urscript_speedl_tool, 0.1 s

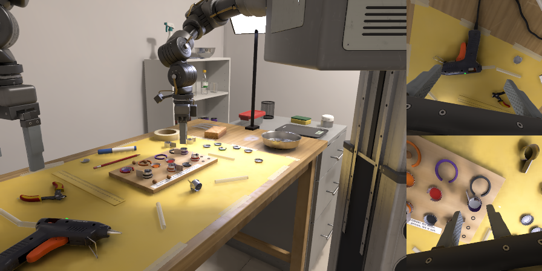R -67 286 957, 0 100 0, 1 0 100, 43. L -320 172 467, 0 100 0, -89 0 46, 110. Base. Camera 357, 0 28 96, 100 0 0

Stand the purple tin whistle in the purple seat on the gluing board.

speedl(in_tool([0.001, -0.001, 0.069, 0.00, 0.00, 0.00]), a=5) # right
rq_move(156) # right
speedl(in_tool([0.000, 0.000, 0.000, 0.00, 0.00, 0.00]), a=5) # left
rq_move(0) # left
set_base([0.000, 0.000, 0.00])
